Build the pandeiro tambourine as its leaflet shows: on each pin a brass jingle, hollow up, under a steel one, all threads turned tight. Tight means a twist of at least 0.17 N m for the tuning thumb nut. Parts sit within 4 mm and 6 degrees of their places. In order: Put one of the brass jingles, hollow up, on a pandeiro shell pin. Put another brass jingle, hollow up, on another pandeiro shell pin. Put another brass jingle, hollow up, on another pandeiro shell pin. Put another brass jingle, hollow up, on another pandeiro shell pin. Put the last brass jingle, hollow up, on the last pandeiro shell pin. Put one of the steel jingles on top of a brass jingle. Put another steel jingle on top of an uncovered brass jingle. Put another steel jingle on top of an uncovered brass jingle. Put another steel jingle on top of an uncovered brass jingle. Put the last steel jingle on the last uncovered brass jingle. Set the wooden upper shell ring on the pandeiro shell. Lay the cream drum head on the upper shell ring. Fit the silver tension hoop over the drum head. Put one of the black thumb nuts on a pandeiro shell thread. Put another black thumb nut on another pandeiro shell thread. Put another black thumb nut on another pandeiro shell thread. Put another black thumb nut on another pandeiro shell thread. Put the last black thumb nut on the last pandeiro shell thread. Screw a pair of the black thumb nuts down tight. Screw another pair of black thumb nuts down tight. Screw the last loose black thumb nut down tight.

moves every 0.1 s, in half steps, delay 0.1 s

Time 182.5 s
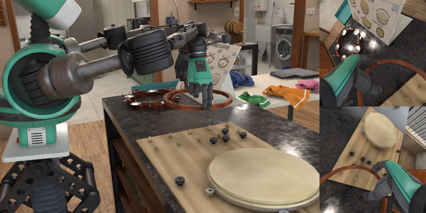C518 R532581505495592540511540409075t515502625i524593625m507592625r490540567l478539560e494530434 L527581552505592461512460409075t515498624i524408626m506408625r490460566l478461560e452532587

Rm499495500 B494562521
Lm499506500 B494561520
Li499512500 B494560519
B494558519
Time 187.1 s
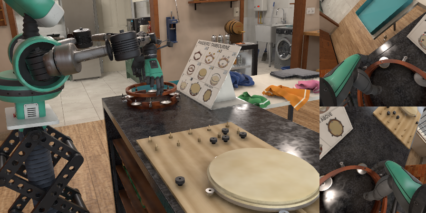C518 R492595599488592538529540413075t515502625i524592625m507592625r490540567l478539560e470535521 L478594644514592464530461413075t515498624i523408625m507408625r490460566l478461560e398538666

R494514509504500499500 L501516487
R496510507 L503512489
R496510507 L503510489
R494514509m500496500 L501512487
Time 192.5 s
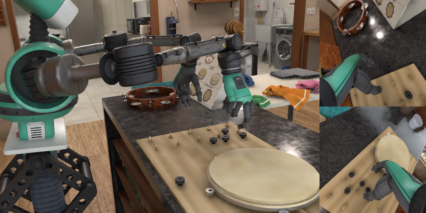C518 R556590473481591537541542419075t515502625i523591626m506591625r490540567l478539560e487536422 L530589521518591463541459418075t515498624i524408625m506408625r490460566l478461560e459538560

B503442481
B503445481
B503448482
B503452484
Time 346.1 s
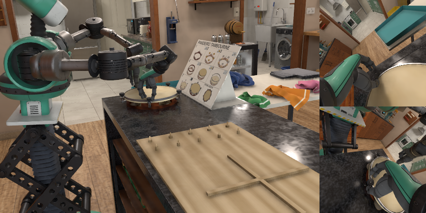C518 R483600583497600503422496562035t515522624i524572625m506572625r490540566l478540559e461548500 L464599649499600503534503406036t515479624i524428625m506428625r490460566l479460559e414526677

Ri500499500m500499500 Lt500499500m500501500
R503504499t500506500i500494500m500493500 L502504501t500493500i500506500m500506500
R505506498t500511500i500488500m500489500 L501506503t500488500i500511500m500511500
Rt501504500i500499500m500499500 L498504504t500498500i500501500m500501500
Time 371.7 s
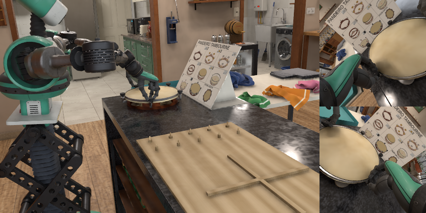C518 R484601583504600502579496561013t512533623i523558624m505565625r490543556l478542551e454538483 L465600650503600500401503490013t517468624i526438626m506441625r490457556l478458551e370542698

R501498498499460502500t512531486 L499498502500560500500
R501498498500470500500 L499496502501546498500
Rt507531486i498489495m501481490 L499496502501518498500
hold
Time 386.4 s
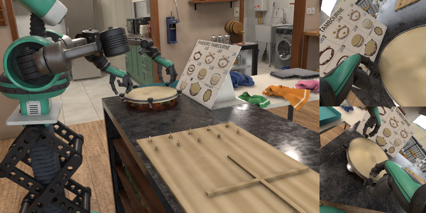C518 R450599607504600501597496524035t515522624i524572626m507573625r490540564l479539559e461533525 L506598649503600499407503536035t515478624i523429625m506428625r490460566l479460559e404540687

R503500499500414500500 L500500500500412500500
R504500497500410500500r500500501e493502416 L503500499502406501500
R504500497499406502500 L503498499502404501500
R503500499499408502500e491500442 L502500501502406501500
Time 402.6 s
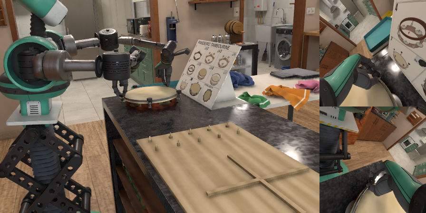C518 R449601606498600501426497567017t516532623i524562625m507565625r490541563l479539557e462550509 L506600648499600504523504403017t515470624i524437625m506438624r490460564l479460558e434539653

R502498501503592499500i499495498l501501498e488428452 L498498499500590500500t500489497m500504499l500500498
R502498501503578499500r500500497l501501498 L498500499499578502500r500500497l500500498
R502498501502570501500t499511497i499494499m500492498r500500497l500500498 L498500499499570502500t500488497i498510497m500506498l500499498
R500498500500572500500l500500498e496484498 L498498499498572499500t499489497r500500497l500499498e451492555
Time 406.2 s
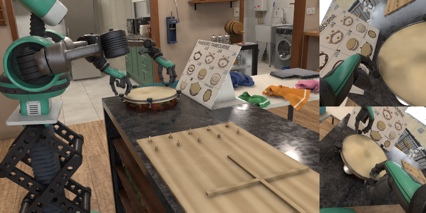C518 R450600606503600500600497508033t515523624i524571626m506572625r490540560l478540554e460534530 L506599649502600498414503551033t515477624i524428625m506429625r490459560l479460555e405546687

R501498498500418500500l501499504e502492417 L499500497500418500500
R502500496500414500500 L499500497500412500500l500500502
R502500496500410500500r500500501l500500501e494500412 L501498498500408500500r500500501
R502500496500406500500 L503496499500404500500r500500501l500500502
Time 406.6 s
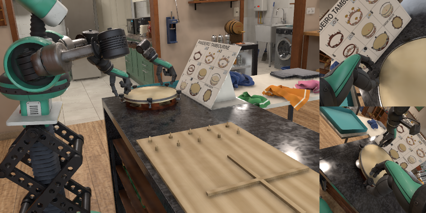C518 R450600606503600501576497564035t515522624i524572626m506572625r490540565l479539559e461533512 L505600649503600500400503492035t515478624i524428625m506429625r490460565l478460557e405542687

R501500498501408503500e488490439 L500500500502406501500
R503500499501418503500 L498502499502416501500
R504498500502428501500 L500500500502424501500l501500501e556494449
R504498502501430503500 L500502500501428503500
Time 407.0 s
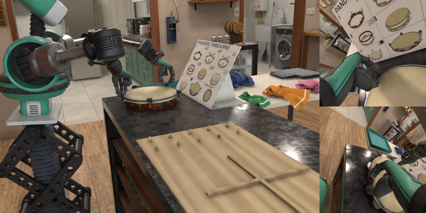C518 R449600606502600502520498598035t515522624i524572626m506572625r490540566l479539559e459531500 L506599648504600502427504432035t515478624i524428625m506428625r490460566l478460559e415541679

R502498501501430503500e509560500 L500500500501428503500
R502498501501428503500e512594507 L498500499501426503500
R501502498499422502500 L499500497501422503500
R500502500499410502500 L499502497501410503500
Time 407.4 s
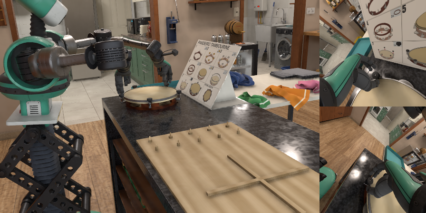C518 R450600606500600503468497595035t515522624i524572626m506572625r490540566l479539559e461543499 L506599649502600503472503404035t515478624i524428625m506428625r490460566l479460559e426541668

R499498502500404500500 L498500499501404503500e549514406
R497498501502414501500 L498500499499414502500
R497498501499426502500 L498498499499428502500e531508414
R497500501497440501500 L496502498501440503500e523502412
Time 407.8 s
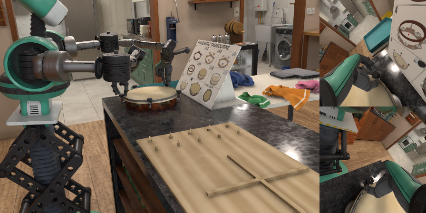C518 R450600606497600503417496556035t515522624i524572626m506572625r490540566l479539559e462552512 L506599648499600503537503407035t515478624i524428625m506428625r490460566l479460559e436544650

R497500501498466499500 L498498499502466501500
hold
hold
R500502500i500498500m500499500 L497502501t500499500
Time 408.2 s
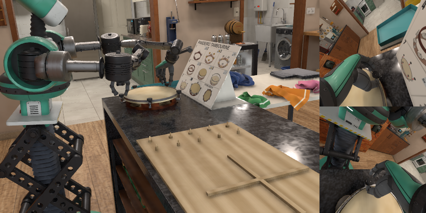C518 R449600605496600501405496530035t515522624i524572626m506572625r490540566l479539559e462553520 L505599648497600503561504421035t515478624i524428625m506428625r490460566l479460559e439545638

R501506498t500506500i500493500m500493500 L498506499t500494500i500505500m500506500
Rt500511500i500489500m500489500 L498506499t500489500i500511500m500511500
R501500498500504500500t500504499i500498499m500498499 L498502499500504500500
R500498500500518500500t500499500i500498499m500498499 L498500499500518500500t500497499i499500500m500501500
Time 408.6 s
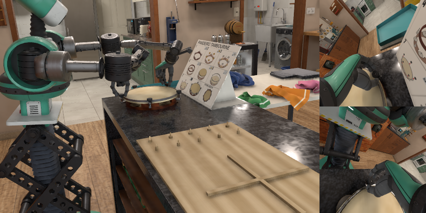C518 R449601605497600501405497530024t515527624i524566626m506566626r490540566l479539559e462553520 L505600648497600503561504421024t515473624i524433625m506434625r490460566l479460559e439545639

R500498500500536500500t500501500i500498500m500497499 L500498500500536500500t500493498i499499499m500499499r500500497l500500498
R500500500500564500500t500507499i500494499m500494499r500500499l500501499e499494440 L499498502500564500500t501488496i499503498m500502498
R503500499501588498500t501513497i499492498m500492498r500500497l501500497 L499498502498588499500r500500497l501500497
R503498499501600498500t501513496i499492498m500492497l501500497e491466417 L497498501498600499500t501488497i500506499m500505499r500500497e454462596
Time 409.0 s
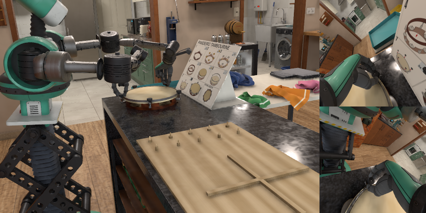C518 R450601605497600501417497555019t515529624i524563625m506564625r490540566l479539559e462553512 L505600648498600504537504407018t516469624i523435625m506437624r490460564l479460558e436542649

R502498501503604499500r500500497l501500497e489442432 L497498501500602500500t500489497r500500497l501500498
R501498503503592499500t502511497r500500497l501500497 L497498501500592500500r500500497l500500498
R502498501502578501500r500500497e491440479 L500500500500578500500t499489497i499508498m499506498r500500497l500500498
R502498501502572501500t502512497r500500497l500500498e492440498 L500500500500572500500l500500498
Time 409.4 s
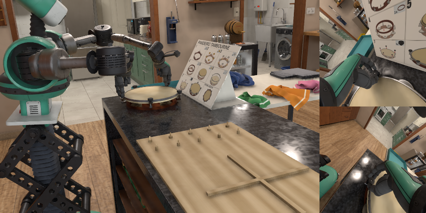C518 R450601606500600503474497597017t515530624i524561625m507563625r490540562l479539555e460543499 L505600648501600504466504406017t517467624i524434625m507437625r490460561l479460555e425536667

R502498501500574500500i498495498r500500497l500500498 L500500500497572501500r500499497l500499498
R502498501500574500500 L500500500497574501500
R502498501501578498500 L500500500498578499500e447500546
R501498503501590498500r499501498l500501499 L499500497498590499500r499499499l500499499
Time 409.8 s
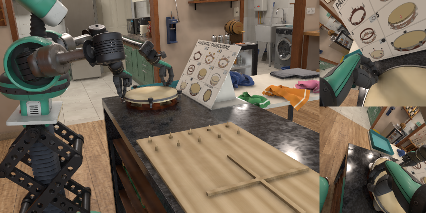C518 R450601606500600502527498596017t515530624i523561625m507563625r491540559l479539553e460534499 L505600649502600502423503437016t516467624i524435625m506437625r491459557l479460553e415536679

R501498503503598499500e510500577 L499500497498598499500
R500498504503594499500 L500500500498592499500
R500498504500584500500 L500500500498582499500r500498499l500499499
R499498502500578500500t502514496i500496499r500502499l500501499e497506588 L500498500498578499500
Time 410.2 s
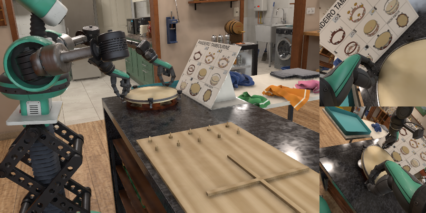C518 R450601606503600502581497558017t515529624i523560625m507562625r490541557l479540552e462535513 L505600649503600501400503499016t515467624i524435625m506437625r490459557l478459552e405537686

R499498502500576500500 L502498501498576499500
R499498502499576502500 L503498499498576499500e515546494
R499498502499582502500e483504580 L502498501500582500500e531554481
R499500502497592501500 L502500501500592500500
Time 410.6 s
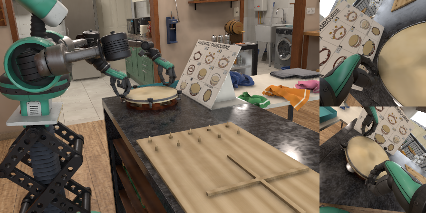C518 R450601606503600501600497505017t514530624i524560625m507563625r490542556l478541551e461537530 L506600649503600499415503553017t515468624i524435625m506437625r490457556l478458551e405544687

R499500502497596501500e478524577 L499500502500596500500
R497500501499594502500e477502563 L500500500500592500500
R497498501499582502500t504513497l500501500e475482554 L502498501500582500500
R497498501499548502500 L500498500500548500500
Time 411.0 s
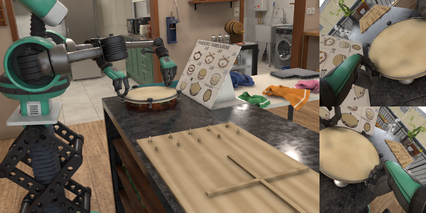C518 R451601606503600498580496440016t514530624i524560625m507563625r490542556l478541551e456539545 L506600649501600497468503595016t515468624i524436625m506438625r490457556l478458551e418551676

R497498501499516502500 L498498499502516501500
Rt504511497i499497499 Lt501490497i499506498m501504498
Rt504508498m499494498 Lt501492498i499505499m501503499
Ri499497499 Lt501490497m500504498
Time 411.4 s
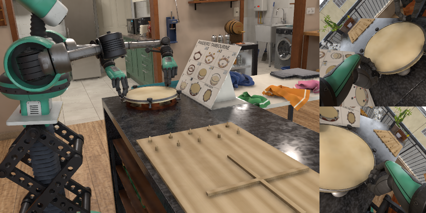C518 R451601607503600497565496425017t515530624i524561625m507563625r490542556l478542551e454538549 L506600649500600496489504599017t515468624i524436625m506438625r490457556l478458551e425551669

Rt503508498m499495498 Lt500492498m500503499
Rt501504499i500498500m500498499 Lt500496499i500502499m500501499
R497494501t499500500i501500500m501500500e498488499 L498494499t499500500i500500499m501500500
R498494499500490500500t499499500i500501500m501501500 L498492499500490500500t500501500i500499500m500499500
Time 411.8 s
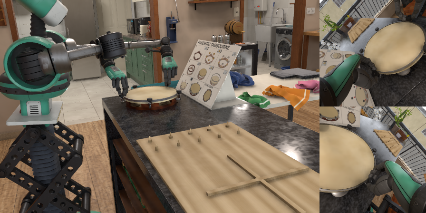C518 R451601607503600497566496425017t516530624i524561625m506563625r490542556l478542551e454538548 L506600649500600497489503599018t515469624i523436625m506437625r490457556l478458551e425551669

R498496499500474500500t499498500i500502500m500502500 L498494499500474500500t500501500i500498500m500498500
R498498499500446500500t499498500i499503500m500502500e514502471 L497498501500446500500t500502500m500497500
R499498497500418500500t499497500i500504500m500503500e524516447 L497500501501416498500t500503500i500496500m500496500
R499498497500406500500t499493500i500508500m500506500r500498503l500499501 L496500498499404497500t500507500i500494500m500494500r500501502l500500502
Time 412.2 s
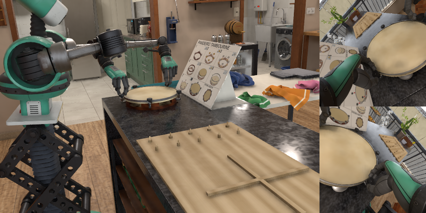C518 R451600607503600498580496440022t516528624i524564625m506566625r490542556l478542551e455536546 L506599649500600497468503595022t515471624i524434625m507435625r490457556l478458551e419551676

R499498497501410498500t500494500r500498506l501498505 L496496495498410499500m500495500r500502506l501502505
R499498497501414498500t500497500r500498506l500498504 L497496496498416499500i500498501r500501504l501503506e456468530
R499500497500418500500r500500503l501499506 L499500497499418497500r500503504l500501503
R501498498500422500500r500500502 L499500497498420499500r500502504l500500502
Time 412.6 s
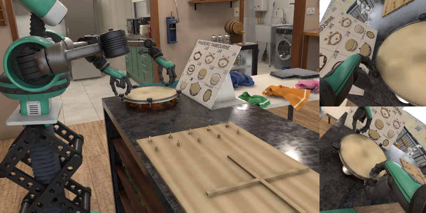C518 R450600606504600500600496504035t515522624i524571625m506571625r490540561l478540555e460534531 L506599649502600499416502554034t515478624i524428625m507429625r490459560l479460555e405546687

R501500498500422500500r500500502l501499504 L497500496500420500500l500500502
R502500496500418500500r500500502l500500502e501498411 L499498497500416500500
R502500496500414500500r500500502l500500501 L501498498500412500500r500499502e528502483
R502498496502410501500r500500502 L501498498500408500500l500500501
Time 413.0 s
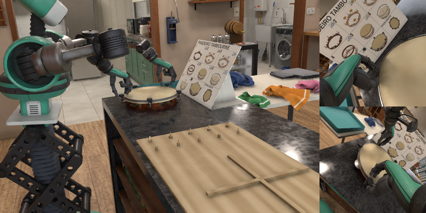C518 R450600606503600501580497560035t515522624i524571625m506572626r490540564l479539559e461533514 L505599649503600500400503497034t515478624i523429626m507429625r490461564l478460558e404542687

R502500496499406502500e488496434 L501500498502406501500
R501500498499412502500 L501500498502412501500
R503500499501424503500 L500500500502422501500l501501501
R504498502503430504500 L498500499501426503500e550494450
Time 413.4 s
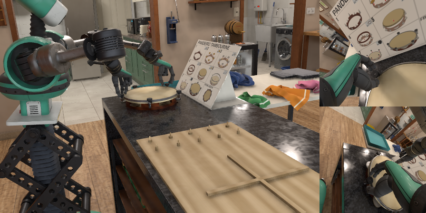C518 R449601605502600502525498597035t515522624i524571625m506572626r490540566l479539559e459532500 L505599648503600502423504436034t515478624i524429626m507429625r490460566l478460559e414542680

R502498501501430503500 L498500499501426503500e552488442
R502498501502426501500e511570506 L500500500501426503500
R500500500501422503500e512598516 L500500500501422503500
R501502498499412502500 L499500497501412503500
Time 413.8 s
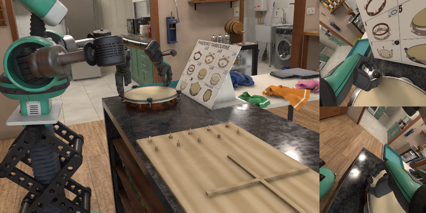C518 R450600606500600503472497596035t515522624i524571625m506572626r490540566l479539559e460539499 L505599648502600503468503405034t515478624i523429626m507429625r490460566l479461560e425542669

R500500500500404500500 L499500497501404503500e550510409
R497500501500408500500 L496502498499410502500e547500407
R497500501500420500500 L498498499500420500500
R497498501498432499500 L498498499500432500500e528508412
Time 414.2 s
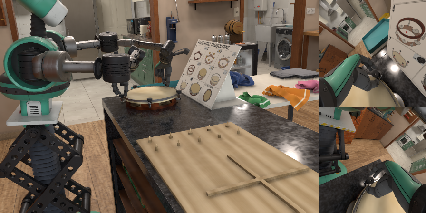C518 R450600605497600502419496558035t515522624i524571625m506572626r490540566l479539559e462552511 L505600648499600503533503406034t515478624i523429626m507429625r490460566l479461560e435543651

R498498499497460501500 L496500498499462502500
L500496500500488500500
hold
hold
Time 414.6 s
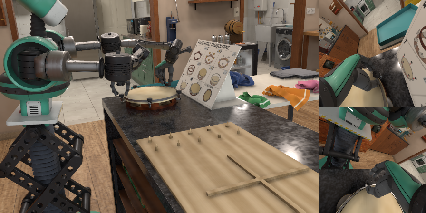C518 R450600605496600501405496530035t515522624i524571625m506572626r490540566l479539559e462553520 L505599648498600502561503421034t515478624i523429626m507429625r490460566l479461560e438545640

R499504502501500498500t500504500i500496500m500496500 L500502500t500496500i500505499m500503500
R499508502t500509500i500491500m500491500 L500506500t500491500i500507499m500508500
R498506499t500502500i500499500m500499500 Lt500489500m500510501
R500502500500504500500t501507498i499497499m500497498r500500499l500500499 L500500500500504500500t500495500i500504500m500504500
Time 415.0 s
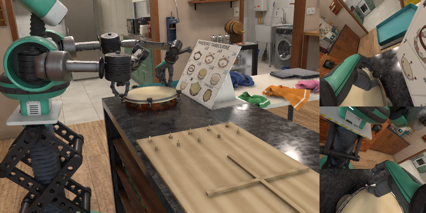C518 R450601605497600501405496530027t515526624i524568626m506568626r490540566l479539559e462553520 L505600648498600502561503421027t515474624i524433625m507432625r490460566l479461560e439545639

R500498500500518500500t500503500i500495500m500495500r500500501l501500500 L500498500500518500500t500501500i500504501m499504500
R500498500500538500500t500501500i500495500m500495500r500500501 L499500502500538500500t500497499i500501500m499502499
R500500500500564500500t500497500i500496500m500501500l500500501 L499500502500564500500t501490497i499503498m500504498r500500498l500500498
R503500499500588500500t501503499i500500499m500498498r500500499e495482422 L500498500500586500500t501484496i499505498m500505498r500500497l500500497e463462587
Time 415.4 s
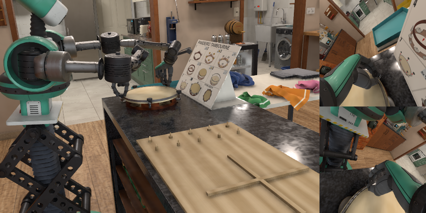C518 R449601606497600502410497543020t515529624i524562625m507565626r490540566l479539559e462554516 L505600648498600503549503413019t515472625i524436626m506439625r490460566l479461560e437543645

R503500499500598500500t501509498i499497499m499495498r500500497l500500498 L497498501500596500500t501485495i499506498l501500497
R503498499500598500500t501514496i499495498m499492497 L497498501500596500500t500486496m500506498r500500497l501499497
R502498501503590499500t501512497r500500497l501500497e490450451 L497500501500590500500i499508497r500500497e451478573
R502498501503584499500i499494498r500500497l501500497 L498498499500582500500t499488497i499508498l500500498
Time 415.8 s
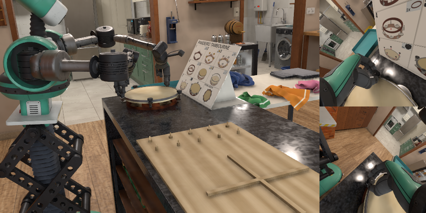C518 R450601605498600502457498590017t515532623i524562625m506565625r490540564l479539558e461548501 L505600648500600504484504401017t516468624i524435625m506438625r490460563l479461556e428537663

R502498501501580498500r500500497e496470486 L498498499500580500500r500500497l500500498
R502498501500580500500m500493498r500500497l500500498 L501498498497580501500
R502498501502580501500t499511497r500500497l500500498 L501498498497580501500t498489496i498509497r500499497l500499498e446502552
R503498504503586499500 L501500498498586499500
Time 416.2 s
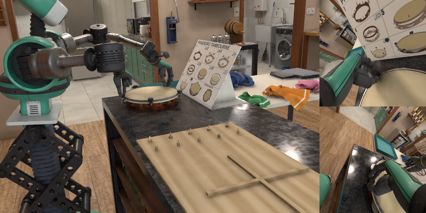C518 R449601606500600502516498599017t516531624i524561625m506564625r490540561l479539555e460541497 L505600649502600503430503428016t516467624i524434625m506438625r491460559l479460554e417535676

R503498504501596498500i499496499r500501497l500501498 L498500499498596499500e443508546
R503498504501598498500 L498498499498596499500m500508497r499499499l500499499
R501498503501590498500 L498498499498588499500
R501498503500584500500t501513496i499498499m500495498r499501499l500501498e502504592 L501498498498582499500
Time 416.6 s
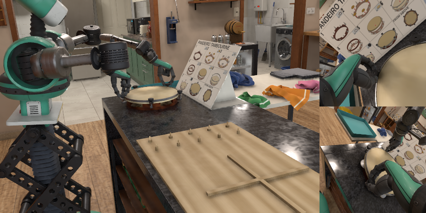C518 R450601606502600502574497567017t514530624i524560624m506563625r490540558l479540553e462542509 L506600649503600501401503488016t515467624i523434625m506437625r490459557l479459552e406536685

R501498503500580500500 L501498498498578499500i499509498r500499499l500499499
R499498502498576499500 L501498498498576499500
R499498502497576501500t503513496r500502499e487488582 L501496498497576501500e519550490
R498500504499584502500t504514496m500493497e476452589 L503498499499584502500
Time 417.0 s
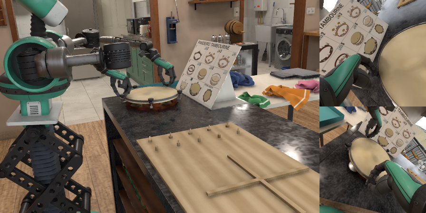C518 R450601606503600501599496514016t513531624i523560624m506564625r490541557l478541551e462544526 L506600649503600500411503545016t513468624i524435625m506438625r490458556l478458551e404542687

R498500504499594502500e472470588 L502498501497594501500t502488497i499506498r500499500
R497498501497596501500e475502575 L502498501498596499500
R497498501497592501500e474494563 L502498501500592500500
R497500501499572502500t502512497i500496499m500491497e478480545 L501498498500572500500
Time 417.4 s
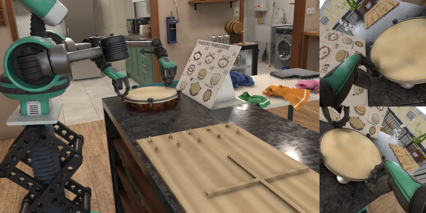C518 R451601607504600499587496450016t514532623i523561624m506565625r490543556l478541551e457540543 L506600649501600497457503590017t514469624i524436625m506439625r490457556l478458551e416550679

R496498500499536502500 L500498500500536500500
Rt502509497m500492497 L500498500503510499500
Rt501507498i499498500m500493498 L497498501
Rt501509497i499497499m499492497
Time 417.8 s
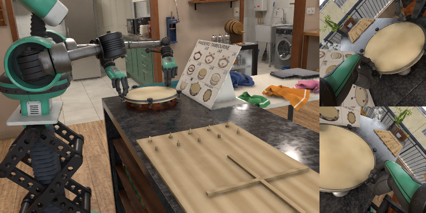C518 R451601607503600497565496425016t515532624i524561625m507565625r490543556l478541551e454537549 L506601649500600496489504599017t515469624i524436625m506439625r490457556l478458551e425550669

Rt501508498m499493498 L499498502500500500500
hold
Rt501510497i499496499m500492497
R498498499t500506499i499498500m500496499 L500496500t500493498i499504499m500503499
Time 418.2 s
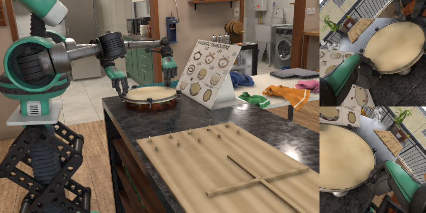C518 R450601607502600497566496425016t515532624i524561625m506565626r490543556l478541551e454537549 L506600649500600496489504599017t515469624i524435625m506439625r490457556l478458551e425550669

R498496499t500501500i500499500m500499500 L500494500t500499500i500501500m500501500
R498494499500492500500t500499500i500501500m500501500 L500492500500492500500t500501500i500499500m500499500
R498494499500478500500t500499500i500502500m500502500 L498492499500478500500t500502500i500499500m500499500
R498496499500454500500t500498499i500502499m500502499e512500475 L497494501500452500500t500502500i500498500m500498500
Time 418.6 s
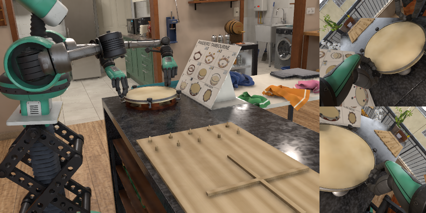C518 R450601607502600497568496426019t515530624i524562625m506566626r490543556l478541551e454537548 L506600649500600497487503599019t515470625i524434625m507438626r490457556l478458551e424550670

R499498497500424500500t500498500i500503500m500503500e523510451 L496498500500422500500t500502500i500498500m500497500
R499500497500406500500t500493500i500507500m500505500r500499502l500499502e526502432 L496500498500406500500t500507500i500493500m500491500r500502502l500501501
R499498497501408498500i500507501m500504500r500498506l500498505 L496500495498408499500i500495500r500501504l501502505e432484554
R499498497501414498500r500499505 L498498495499414497500i500498500r500503505l501503505
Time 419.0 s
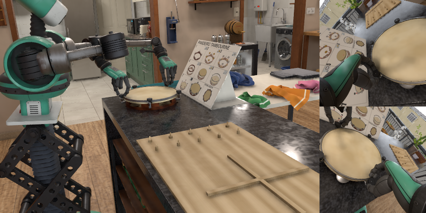C518 R450601607503600498595497469026t515527624i524566625m506570626r490543556l478541551e458537539 L506600649501600498440502580026t515473624i524431625m507434626r490458557l478458551e411548682

R502500496500418500500r500499503 L497502496498418499500r500501506l500501504
R502498496500422500500i500501500r500500502l501500502e509478418 L499496497498420499500l500500503
R501498498500422500500r500500502 L497502496500420500500r500499503l500500503e495482502
R499498497500416500500r500500502l501500502 L497498496500416500500r500500502
